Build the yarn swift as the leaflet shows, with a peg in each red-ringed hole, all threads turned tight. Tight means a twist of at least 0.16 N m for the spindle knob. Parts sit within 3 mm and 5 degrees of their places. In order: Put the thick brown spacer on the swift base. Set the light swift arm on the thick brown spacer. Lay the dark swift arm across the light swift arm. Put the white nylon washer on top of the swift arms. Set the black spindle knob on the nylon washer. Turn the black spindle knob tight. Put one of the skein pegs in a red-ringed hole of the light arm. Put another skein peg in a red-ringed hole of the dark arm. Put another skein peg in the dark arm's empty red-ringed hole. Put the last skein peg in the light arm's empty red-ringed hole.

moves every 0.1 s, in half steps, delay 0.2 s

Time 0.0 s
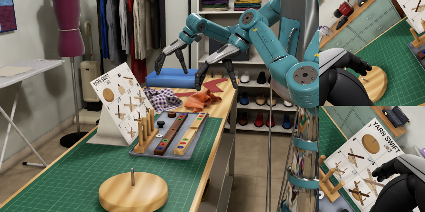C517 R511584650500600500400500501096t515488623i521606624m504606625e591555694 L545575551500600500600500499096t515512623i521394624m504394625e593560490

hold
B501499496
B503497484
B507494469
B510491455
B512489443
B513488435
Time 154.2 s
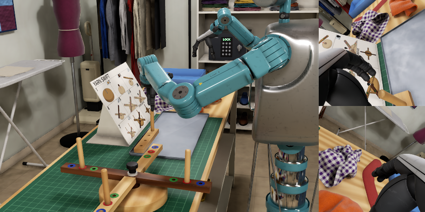C517 R554584738500600500422500563096t515488623i521606624m504606625e630580736 L489618642500600500510500400070t515496624i524411625m507411625e520588557

L499546501t500489500i500512500m500512500
L500548500t500490500i500512500m500512500
L500544500t500491500i500512500m500512500
L501536499t500490500i500512500m500512500
L500524500t500489500i500512500m500511500
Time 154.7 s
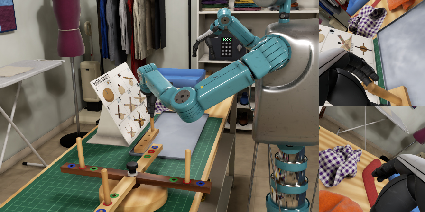C517 R554584738500600500422500563096t515488623i521606624m504606625e630580736 L489627642500600501510501400039t515482625i524428626m507428625e522592556

L500512500t500489500i500506500m500505500
Lt500494500i500502500m500501500
Lt500495499i500504499m500504499
Lt501490496i499509497m499508497
L500498500t501493497i499507498m499506498
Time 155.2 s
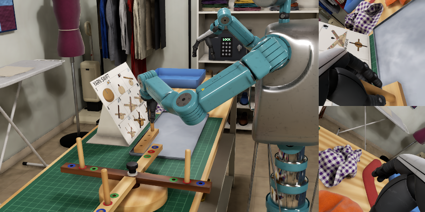C517 R554584738500600500422500563096t515488623i521606624m504606625e630580736 L489633642500600501510501400012t515467625i524441626m507440626e524594556

L500484500t501492497
L500468500t501489496i498506498m500504498
L500458492500502500500t501488496m500505498
L501458477499504499500i498507498
L500460455497506500500t501489497m500506498
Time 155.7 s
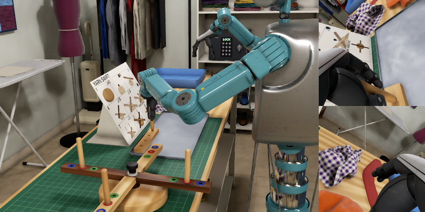C517 R554584738500600500422500563096t515488623i521606624m504606625e630580736 L489629642500600501510501400008t515466623i524444625m506444625e522592555

L501466432497510500500
L502470409497512500500e503478425
L505474397497514500500t501486496i499508497m500506497e508474415
L502476391497516500500t501485495i499509497m500507497
L504478390496516498500t501484494i498509496m500507496
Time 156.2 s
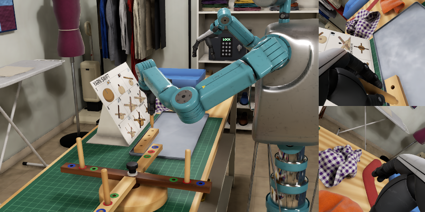C517 R554584738500600500422500563096t515488623i521606624m504606625e630580736 L489619625499600499502499400008t515467624i523444626m506444625e522587540

L504476390496514498500t501484495
L504478390496514498500t501486496i498508497m499507497
L502478388497516500500t501485495m499507497
L502478388497516500500
L504478390496514498500
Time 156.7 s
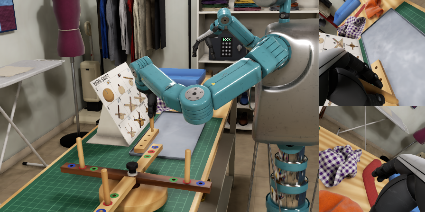C517 R554584738500600500422500563096t515488623i521606624m504606625e630580736 L490613596499600496488496401007t515466624i524444625m506444625e529579519

L503480393496514498500t501487496
L503484398496514501500i498508497m500506497
L502490409496512501500t501488496
L502500424497508500500i498507497
L501508441
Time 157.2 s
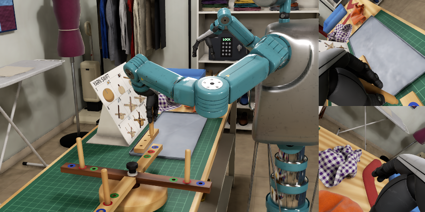C517 R554584738500600500422500563096t515488623i521606624m504606625e630580736 L491608568497600494475493403007t515466624i524444625m506444625e538568504

L501518462
L501522480t501487496i498508497
L500516492t501486495m500507497
Lt501485495
hold
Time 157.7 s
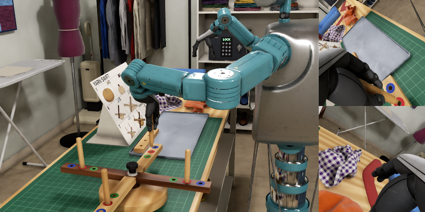C517 R554584738500600500422500563096t515488623i521606624m504606625e630580736 L491611556497600493472493404007t515466624i524444625m506444625e542563500

hold
L500502503
L498504504
L497504505501500501500
L497504505t501486496
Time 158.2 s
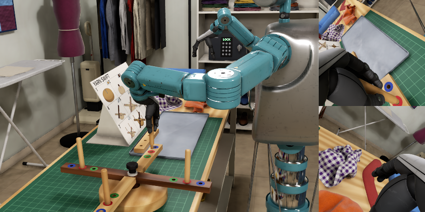C517 R554584738500600500422500563096t515488623i521606624m504606625e630580736 L491612556497600493473493404007t515466624i524444625m507444625e542564500

L498508504
L501512501
L501514501
L500512500t501488496
L500516500
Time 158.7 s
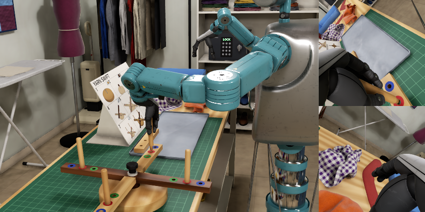C517 R554584738500600500422500563096t515488623i521606624m504606625e630580736 L491614557497600494473493404007t515466624i524444625m507444625e541565500

L500520500i498507497m499506497
L500522500
L500520497
L500514497t501486496m499507497
L500506500t501485495i498509497
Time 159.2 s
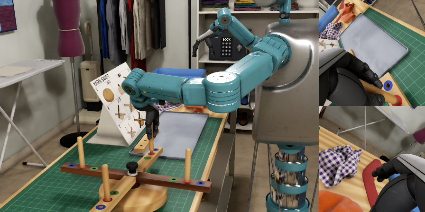C517 R554584738500600500422500563096t515488623i521606624m504606625e630580736 L491618557497600494473493404007t515467624i524444625m506444625e542566500

Lt502484495
L500502500
Lm500507496
L500506500t501486495
L500512500
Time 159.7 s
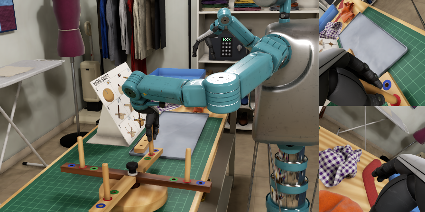C517 R554584738500600500422500563096t515488623i521606624m504606625e630580736 L491619557497600494473493404007t515466624i523444625m506444625e542566500

L500514500
L499514499
L499514499
L500512500t501484495
Lm500507497
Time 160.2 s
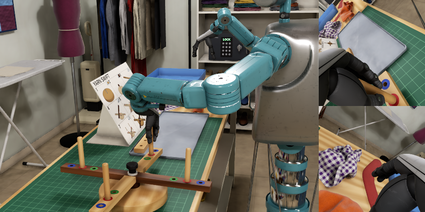C517 R554584738500600500422500563096t515488623i521606624m504606625e630580736 L491622557497600494473493404007t515467624i523445625m506445624e542567501

L501510499t501483494i498509496
hold
L501508499500502500500
hold
hold
L500506500t501488497i499507498m500506498
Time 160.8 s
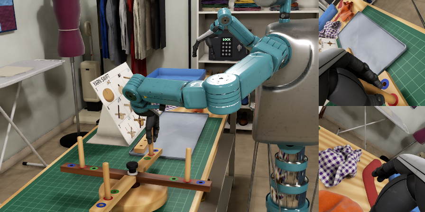C517 R554584738500600500422500563096t515488623i521606624m504606625e630580736 L491622557496600494472493404007t515467624i523445625m506445624e542567501

L500498500t500496499i500502499m500502499
L500484500t500501500i500499500m500499500
L500466500t500501500m500498500
L500444500t500501500i499498500m500498500
L501432501t500501499i500497500m500497500
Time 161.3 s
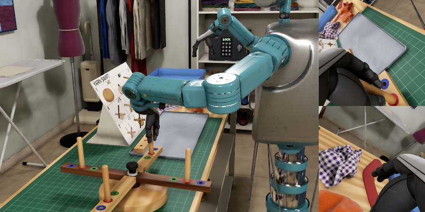C517 R554584738500600500422500563096t515488623i521606624m504606625e630580736 L491618557496600494472493404011t515470624i524444625m506444625e542566500

L501434501t500504499i500492500m500493500
L503442500t500512500i500486500m500487500
L507450502t500515501i500483501m500483501
L515454505t500517501i500481501m500481501
L522458507t500512500i500486500m500486500
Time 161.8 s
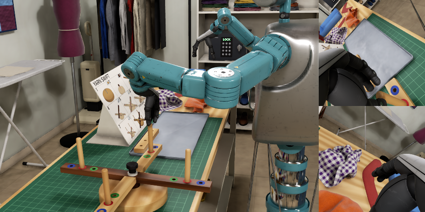C517 R554584738500600500422500563096t515488623i521606624m504606625e630580736 L491602557496600494472493404035t515480624i523430625m506430625e541562500

L528460510t500506500
L532464512
L533468513
L532474512
L526480509
